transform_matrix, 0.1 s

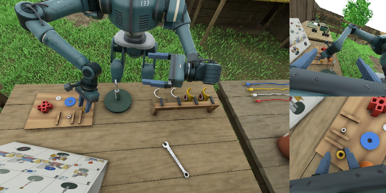R 541 -173 850, 39 -27 -88, -58 -81 0, 40. L 486 112 1117, -9 -99 -15, -99 7 9, 110. Base. Camera 833 96 1462, -55 3 -84, -9 99 10
right matrix: 0.716 -0.580 0.390 0.541 -0.512 -0.815 -0.273 -0.173 0.476 -0.004 -0.880 0.850; gripper: 0.040
left matrix: 0.080 -0.993 -0.087 0.486 -0.154 0.074 -0.985 0.112 0.985 0.092 -0.147 1.117; gripper: 0.110
base: 0.000 0.000 0.000

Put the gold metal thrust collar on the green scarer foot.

right matrix: 0.727 -0.563 0.393 0.536 -0.495 -0.826 -0.269 -0.177 0.476 0.001 -0.879 0.832
left matrix: 0.080 -0.993 -0.087 0.486 -0.154 0.074 -0.985 0.112 0.985 0.092 -0.147 1.116
